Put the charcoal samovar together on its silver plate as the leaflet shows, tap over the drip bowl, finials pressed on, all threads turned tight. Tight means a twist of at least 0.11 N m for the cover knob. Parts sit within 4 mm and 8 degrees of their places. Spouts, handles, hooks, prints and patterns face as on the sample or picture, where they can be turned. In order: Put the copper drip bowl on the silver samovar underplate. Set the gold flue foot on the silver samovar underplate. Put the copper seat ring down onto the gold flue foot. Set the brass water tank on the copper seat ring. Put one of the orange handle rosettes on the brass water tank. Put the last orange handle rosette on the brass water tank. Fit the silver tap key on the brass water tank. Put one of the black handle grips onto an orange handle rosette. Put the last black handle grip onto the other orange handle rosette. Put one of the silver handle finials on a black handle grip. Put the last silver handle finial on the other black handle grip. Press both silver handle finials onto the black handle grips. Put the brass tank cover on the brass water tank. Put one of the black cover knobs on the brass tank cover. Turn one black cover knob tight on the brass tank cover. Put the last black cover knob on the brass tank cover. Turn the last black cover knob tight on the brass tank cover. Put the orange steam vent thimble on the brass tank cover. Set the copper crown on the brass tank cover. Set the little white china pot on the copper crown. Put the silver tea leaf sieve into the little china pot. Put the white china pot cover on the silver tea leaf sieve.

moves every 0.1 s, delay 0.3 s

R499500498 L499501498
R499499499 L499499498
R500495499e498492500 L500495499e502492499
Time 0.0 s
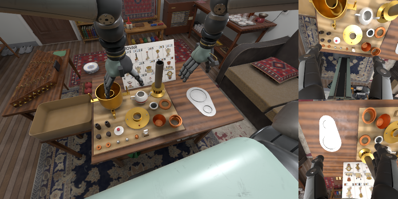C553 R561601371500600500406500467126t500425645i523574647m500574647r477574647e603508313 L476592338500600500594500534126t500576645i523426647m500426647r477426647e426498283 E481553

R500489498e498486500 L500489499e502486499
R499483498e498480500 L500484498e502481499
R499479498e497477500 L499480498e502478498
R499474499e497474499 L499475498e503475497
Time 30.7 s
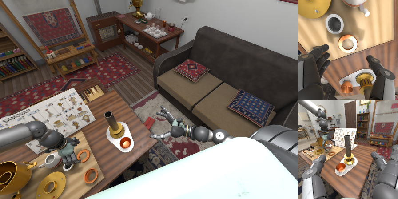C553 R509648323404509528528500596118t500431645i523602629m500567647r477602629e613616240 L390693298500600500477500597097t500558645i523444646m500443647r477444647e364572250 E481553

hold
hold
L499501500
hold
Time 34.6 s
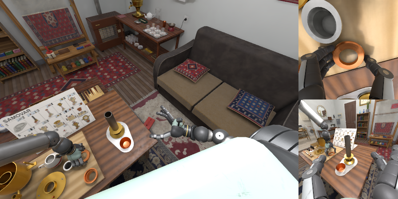C553 R509648323404509528528500596118t500431645i523602629m500567647r477602629e612616240 L390714297500600499476501597079t500550645i523458646m500453646r477457647e370584256 E481553

R448520515 L502449502500503500500e484463488
R443522517 L505442504500507500500e486460490
R441523517 L509441508500511500500e490462494
R445522516 L513445510499516500500
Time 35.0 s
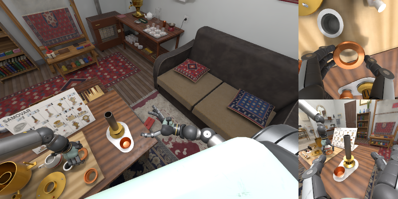C553 R494653327404508528528500596118t500431645i523602629m500567647r477602629e605624245 L391701297500600500477500597079t500550645i523459646m500454646r477458646e367578253 E481553

R451519514 L518449515499522500500
R461515511 L521456518499526500500
R474511507 L524464521500529500500
R484507505 L527469524500532500500
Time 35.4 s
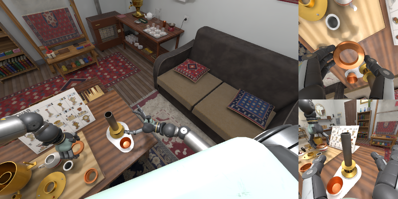C553 R470662335404508527527500596118t500431645i523602629m500567647r477602629e586635257 L396675301500600500497500600079t500550645i523460646m500454646r477458646e363563250 E481553

R493503502 L528476524499534500500
L529479526499536500500e520479533
L528481525500535500500e522479531
L529481525500535500500e523480529
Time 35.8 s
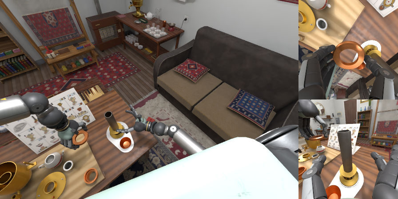C553 R459666338404508527527500596118t500431645i523602629m500567647r477602629e575638262 L407659311500600500542500591079t500550645i523460646m500454646r477458646e366554259 E481553

L528481524500535500500e524481527
R499501499 L528480525500536500500e526479526
L529481526500536500500
L529482525500535499500
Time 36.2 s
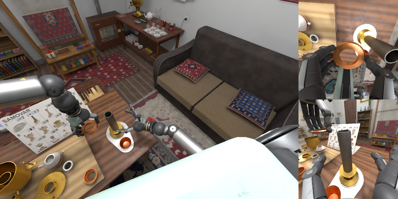C553 R459665337404509527527500596118t500431645i523602629m500567647r477602629e575638262 L420650323499600499583501556079t500550645i523460646m500454646r477458646e375547272 E481553

L526482522500532499500
L523485520500529500500
L517494515500522500500
L512503510500516500500
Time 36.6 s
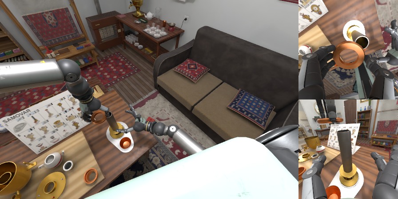C553 R459666337404509527527500596118t500431645i523602629m500567647r477602629e574638262 L433641334499600499600501505079t500550645i523460646m500454646r477458646e387540283 E481553

L506510505500509500500
L502512501
L500508499501501499500
hold
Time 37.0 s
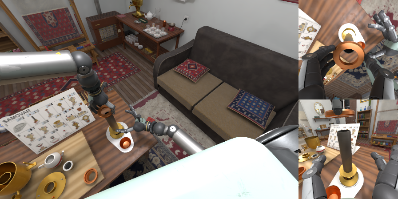C553 R459666337404509527527500596118t500431645i523602629m500567647r477602629e574638262 L440640340498600499597501474079t500550645i523460646m500454646r477458646e396537290 E481553

L499500499500500500500
hold
hold
hold
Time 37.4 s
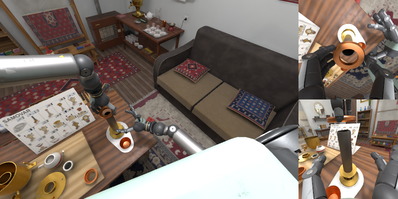C553 R459666337404509527527500596118t500431645i523602629m500567647r477602629e575638262 L441642341499600499596501472079t500550645i523460646m500454646r477458646e397539291 E481553

hold
hold
hold
hold
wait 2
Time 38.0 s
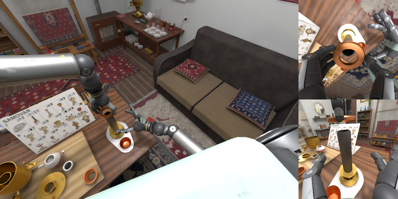C553 R459666337404509527527500596118t500431645i523602629m500567647r477602629e574638262 L441642341499600499596501472079t500550645i523460646m500454646r477458646e398539291 E481553

hold
R500501498 L500500498
hold
L499500498
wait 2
L499506499
L498513499501500499500
L497517499
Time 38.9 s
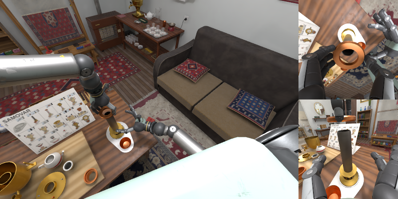C553 R459666337404509527527500596118t500431645i523602629m500567647r477602629e575638262 L441642341499600499596501473079t500550645i523460646m500454646r477458646e397539291 E481553

L497519500
L499520500
L500522499
L500525499
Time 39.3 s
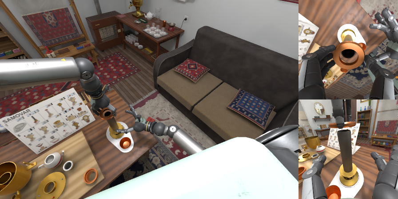C553 R459666337404509527527500596118t500431645i523602629m500567647r477602629e575638262 L440647341499600500596500473079t500550645i523460646m500454646r477458646e397542291 E481553

L499527499
L499522498
L499513499
L499506499
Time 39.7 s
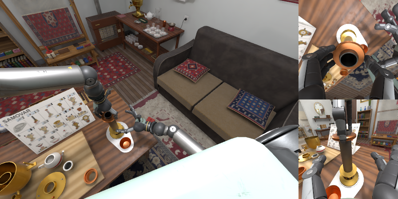C553 R459666337404509527527500596118t500431645i523602629m500567647r477602629e575638262 L440657341500600500596500473079t500550645i523460646m500454646r477458646e398548293 E481553

hold
hold
hold
hold
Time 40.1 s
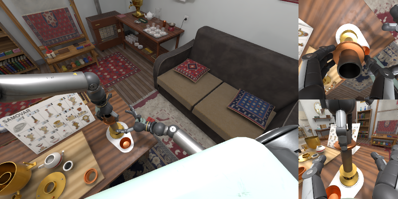C553 R459666337404509527527500596118t500431645i523602629m500567647r477602629e575638262 L440663341499600500596500472079t500550645i523460646m500454646r477458646e399552293 E481553

R493500500t500504500m500496500
R485500501t500507500m500493500
R476500503t500510500m500490500
R469500503t500510500m500490500
R468500504t500508500m500489500
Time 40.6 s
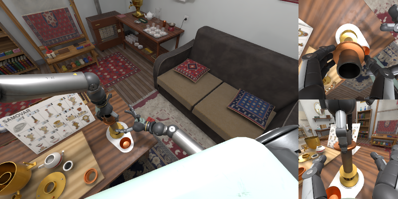C553 R457666337404509527527500596114t500433645i523602629m500565647r477602629e574638262 L440663341499600500596500473079t500550645i523460646m500454646r477458646e399552293 E481553

R473499503t500506500m500489500
R481499502t500506500m500489500
R489501501t500507500m500495500
R494500499t500508500m500496500
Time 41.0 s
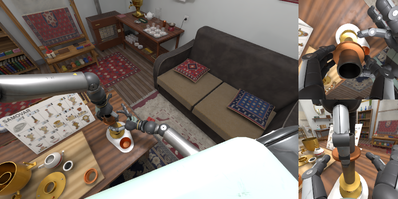C553 R445665339404508527527500596091t500443645i523602629m500552647r477602629e565640266 L440663341500600500596500473079t500550645i523460646m500454646r477458646e399552293 E481553

Rt500499500m500495500
R499501499t500502501i500497503m500488500r500497503
Rt500506501i500494505m500481499r500494505
Rt500509500i500494505r500494505
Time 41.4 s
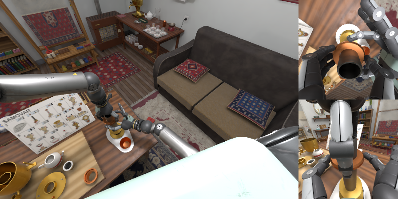C553 R441665340404509527527500596081t500448645i523602629m500546646r477602629e561640267 L440663341499600500596501472079t500550645i523459646m500454646r477458646e399552293 E481553

Rt500514499i500494505m500480497r500494505
Ri500494505r500494505
Rt500513500i500493505r500493505
Ri500493505r500493505 Lt500486500i500506500m500511500r500507500
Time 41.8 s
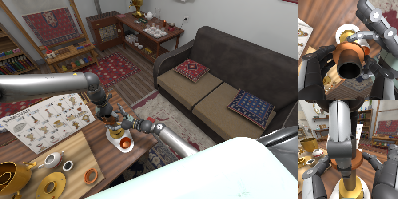C553 R441665340404509527527500596079t500447645i523597634m500543647r477597634e560640267 L440663341499600500596500472079t500550645i523460646m500454646r477458646e399552293 E481553

Ri500494504r500494504 Lt500495500i500502500m500504500r500502500
Ri500495503r500495503 L500499499t500501500i500499500m500499500r500499500
hold
Lt500501500i500499500m500499500r500499500
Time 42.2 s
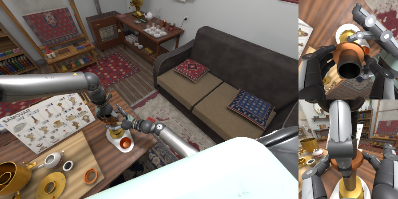C553 R441665340404509527527500596079t500447645i523590639m500544647r477590639e560640267 L440663341499600500596500472079t500550645i523459647m500453647r477458646e399552293 E481553

Ri500497501r500497501 Li500499500m500499500r500499500
L499500499t500503500i500497500m500497500r500497500
Ri500497502r500497502 L499497499t500506500i500492500m500494500r500491500
Ri500496502r500496502 L499492498t500508500i500487500m500491500r500487500
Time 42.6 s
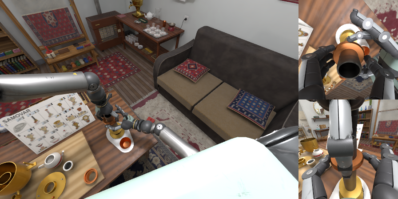C553 R441665340404509527527500596079t500447645i523585642m500544646r477585642e560640267 L440663341500600500596500473082t500551645i523458647m500452646r477456646e399552293 E481553

L499486498t500507500i500487500r500489500
Ri500499500r500499500 L499482499t500504500i500492500m500496500
Ri500499500r500499500 L499486499t500501500m500499500
Ri500498500r500498501 L500492498
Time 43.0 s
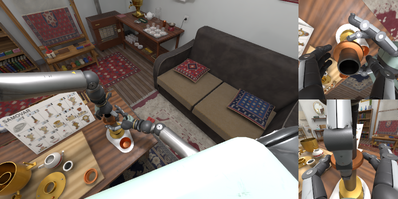C553 R441665340404509527527500596079t500447645i523581644m500544646r477581644e560640267 L440660341500600500596500473095t500557645i523448647m500445647r477446647e399550293 E481553

L499496499
hold
hold
hold
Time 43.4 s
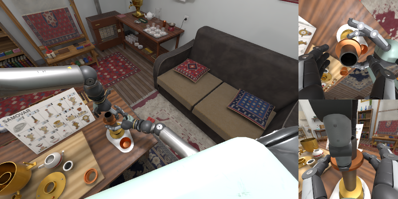C553 R441665340404509527527500596079t500447645i523578645m500544646r477579645e560640267 L440654341500600500596500472098t500559645i523443647m500442647r477443647e398547292 E481553

R500506499 L499493498t500495500i500503500m500503500r500503500
R501513500 L498485497500499499500t500492500i500506500m500507500r500507500
R501521500 L492478494500496499500t500489500i500509500m500510500r500510500
R500528500 L484476490500491500500t500498500i500499500m500501500r500501500
R499531500 L472486483500485500500t500497500i500502500m500502500r500501500e478485481
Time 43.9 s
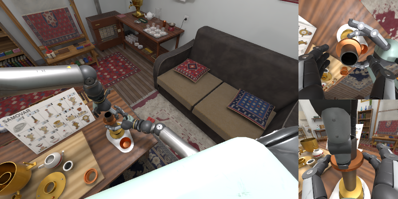C553 R441666340404509527527500596079t500447645i523577645m500544646r477578646e560640267 L440653341499600500596500473097t500558645i523444647m500443647r477443647e397546292 E481553

R499530499 L463498477500480500500t500505500m500502500r500501500
R499522499 L457507473500477500500t500501500i500504500m500505500r500505500
R499515499 L452510472500474500500t500497500i500504500m500505500r500505500
R500507500 L451511471500473500500t500495500i500504500r500504500
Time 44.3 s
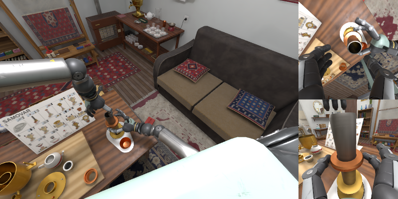C553 R441677340404509527527500596079t500447645i523577645m500543646r477578646e557639271 L433644337500600500599500486085t500551645i523448647m500449647r477449647e390540286 E481553

L452511471500474500500i500504500
R500501499 L454511472500475500500t500496500
L454511472500474500500t500497500i500502500m500503500r500503500
L452511472500474500500t500488500i500506500m500508500r500508500e479503460
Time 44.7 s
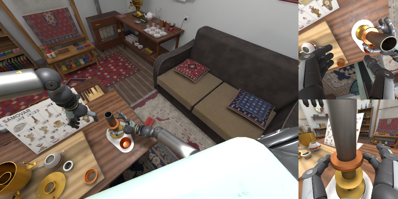C553 R441684340404509527527500596079t500447645i523577645m500543646r477578646e556639273 L413648325500600500597500524079t500551645i523453647m500454647r477454647e375543271 E481553

L453511473500474500500t500499500i500500499m500499500r500501500e483502462
L452512472500473500500i500499500m500498500r500498500e485503461
L453512472500475500500
L453511473500475500500
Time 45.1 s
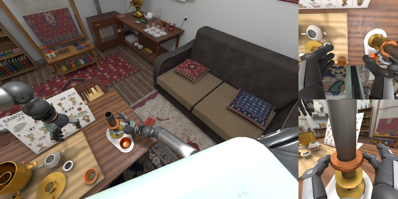C553 R442684341404509527527500596079t500447645i523577645m500543646r477578646e556639273 L392652313500600500581500559070t500546645i523456647m500457647r477457647e365547254 E481553

L452511473500474500500
L452512472500474500500
L453512472500474500500
L452511473500474500500
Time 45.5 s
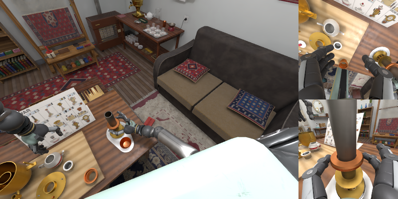C553 R442683341404509527527499596079t500447645i523577645m500543646r477578646e556639273 L371656301500600500551500586072t500546645i523455647m500456647r477456647e359550238 E481553

L453511474500475500500e497501480
L453512473500474500500
L452511473500474500500
L451511473500474500500
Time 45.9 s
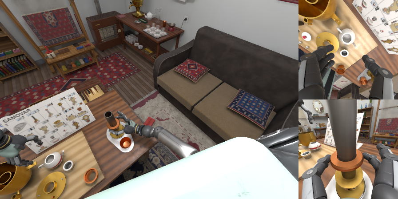C553 R442683341404509527527499596079t500447645i523577645m500543646r477578646e556639273 L350661289500600500513500599073t500546645i523455647m500456647r477455647e357553226 E481553

L452511473500474500500
L453512474499475501500
L456512476499477501500
L466514481500482500500
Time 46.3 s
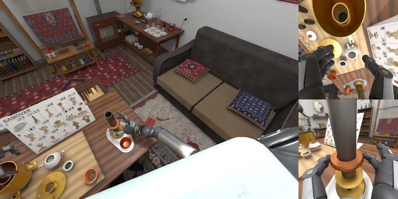C553 R442684341404509527527499596079t500447645i523577645m500543646r477578646e556639274 L329666277501600500473500596073t500546645i523455647m500456647r477455647e357556221 E481553

L476517487500487500500
L487518493500493501500
L495515497
L498509499
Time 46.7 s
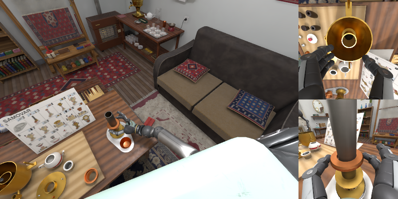C553 R442684341404509527527499596079t500447645i523577645m500543646r477578646e556639274 L311671267501600500442500582073t500546645i523455647m500456647r477455647e357560224 E481553

hold
hold
L500501500500499500500
hold
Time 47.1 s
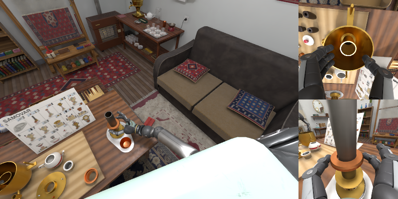C553 R442684341404509527527499596079t500447645i523577645m500543646r477578646e556639274 L308677265500600500437500578073t500546645i523455647m500456647r477455647e358564227 E481553

L500502499500500500500
hold
hold
L499501500
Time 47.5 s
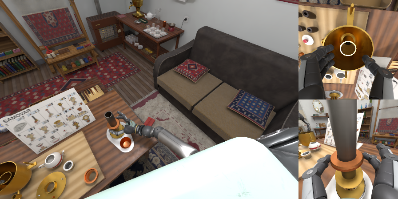C553 R442684341404509527527499596079t500447645i523577645m500543646r477578646e556639274 L308677265500600500437500577073t500546645i523455647m500456647r477455647e358564227 E481553

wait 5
L499502501
hold
hold
hold
R499506501 L500509499
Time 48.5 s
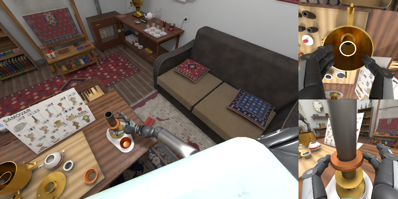C553 R442684341404509527527499596079t500447645i523577645m500543646r477578646e556639274 L308677265500600500437500577073t500546645i523455647m500456647r477455647e358564227 E481553

R499513502 L501517498
R499522502 L501526498
R500527501 L499531500
R499526500 L499527501
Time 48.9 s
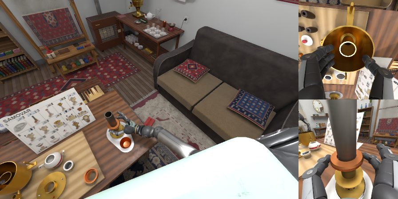C553 R442685341404509527527499596079t500447645i523577645m500543646r477578646e556639274 L308679265500600500437500577073t500546645i523455647m500456647r477455647e358565228 E481553

R499522500 L499518500
R500516500500501500500 L499508500
R500511499 L500503500
R499505500
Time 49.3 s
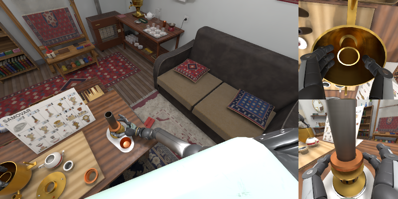C553 R442695341404509527527499596079t500447645i523577645m500543646r477578646e550638280 L308690265500600500437500577073t500546645i523455647m500456647r477455647e360573233 E481553

hold
L499501499500501500500
hold
hold
